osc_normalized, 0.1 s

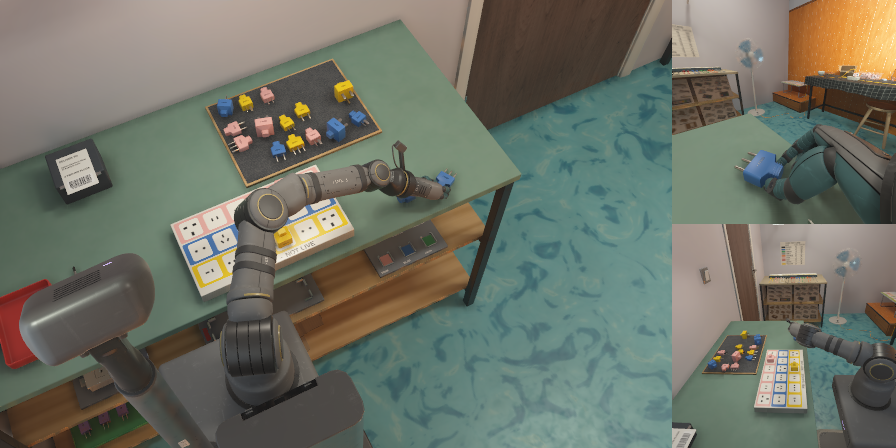R 330 -574 11, 35 -60 -72, -87 -50 0, 9, tips 13 23 104, 13 54 106, 5 36 62. Base. Camera -441 36 1415, 48 -20 -85, -43 -90 -3

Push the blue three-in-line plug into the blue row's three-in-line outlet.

[0.000, 0.000, 0.000, 0.000, 0.000, 0.000, 1.00, 0.000, 0.000, 0.000, 0.003, -0.011, 0.000, 0.000, 0.000, 0.000, 0.000, 0.000, 0.000]
